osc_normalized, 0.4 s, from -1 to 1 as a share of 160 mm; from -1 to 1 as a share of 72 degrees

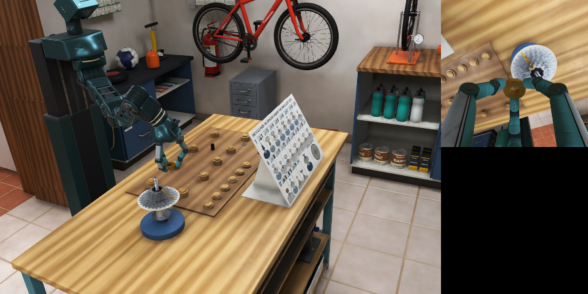R 651 -199 219, -1 0 -100, -75 -66 0, 36, tips 0 -26 152, 23 13 152, -23 13 152. Base. Camera 1486 -1037 849, -53 72 -45, 82 57 -7

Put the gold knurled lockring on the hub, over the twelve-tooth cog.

[-0.071, -0.310, 0.008, -0.004, 0.000, 0.009, 0.71, 0.000, 0.000, 0.000, 0.000, 0.000, 0.000, 0.000, 0.000, 0.000, 0.000, 0.000, 0.000]
